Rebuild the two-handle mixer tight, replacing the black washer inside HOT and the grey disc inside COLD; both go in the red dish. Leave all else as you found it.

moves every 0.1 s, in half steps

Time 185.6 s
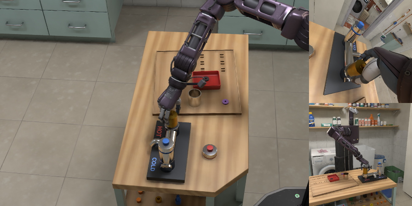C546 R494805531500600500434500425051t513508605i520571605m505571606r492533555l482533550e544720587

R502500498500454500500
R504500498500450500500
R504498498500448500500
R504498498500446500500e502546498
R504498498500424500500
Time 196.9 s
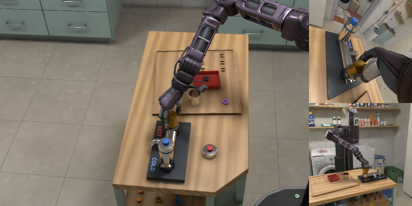C546 R494805531500600500417500444034t512516604i520562605m505563605r492534548l482534543e548728591

R500498500502590500500m499488497r499501499l500501500
R500498502502612500500
R500498502500626502500e458524443
R500500500502626502500e446504422
R502500500502624500500e437468401
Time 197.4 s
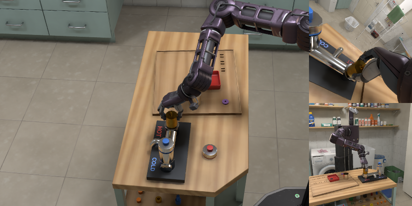C546 R493805531500600499405500530034t513515604i520562605m504562606r491535547l482535543e541734582

R504500499502622498500t501519496m500490497r500501500
R502498504504622498500
R502496504504612499500e462432376
R502496502504572499500
R502496502502530500500
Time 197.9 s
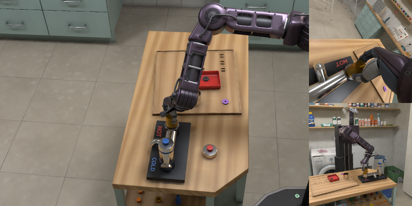C546 R493805531500600500465500594034t513515605i520562605m505562606r491536547l482535543e530721555

hold
hold
R504498499500500500500
hold
hold
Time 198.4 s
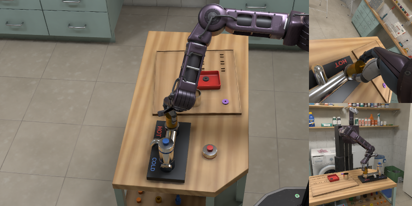C546 R493805531500600499468501595034t513514605i520561605m505562605r491536547l482535543e530721555

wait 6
Rt500512498i500495499m500495498
Rt500502500i500499500m500499500
Rt500498500i500502500m500502500
Rt500496500i500504500m500504500
Rt500493500i500508500m500509500r500500501l500500501
Ri500508500r500499504l500499503
Rt499497500m500505500r500499503
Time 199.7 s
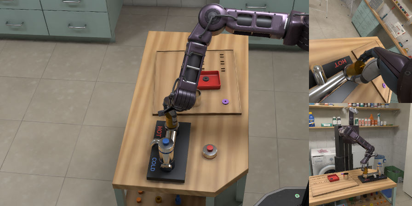C546 R493805532500600500468501595049t513507605i520568605m505570606r492535549l482535544e530721555

Rt499500500r500499506l501499504
R502498498500482500500r500499504l500500503
R502498500500438500500t500501500r500499504
R502498502500398500500r500500502
R506498499500378500500l500500501e530506597
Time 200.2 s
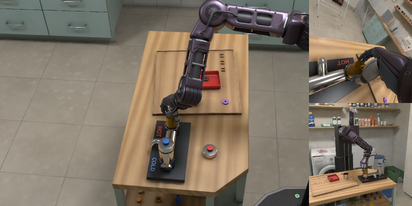C546 R493805532501600500436501577051t513507605i520571605m505571606r492534555l482534548e531719561

R506500497500376500500e548538625
R504500498498376500500e561556633
R502498500498376502500
R502494502498374502500
R502496500498386502500e541502555
